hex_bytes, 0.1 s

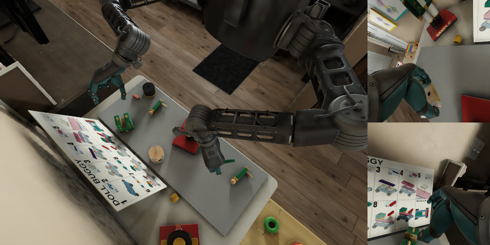R -252 618 430, -6 95 -31, -97 -13 -22, 76, tips 15 1 124, 24 92 125, 6 92 125, -10 40 67. L 115 737 257, 24 91 34, -29 -27 92, 65, tips 14 -5 124, 24 -84 125, 7 -86 125, -10 -42 56. Base. Camera 817, 1 88 48, 100 -2 0

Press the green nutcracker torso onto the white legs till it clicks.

8037B18BB7EF7C77C23458008008008008008008008008008008008007E28227BE7B77CD8D5792800800800800800800800800800800800800800800800
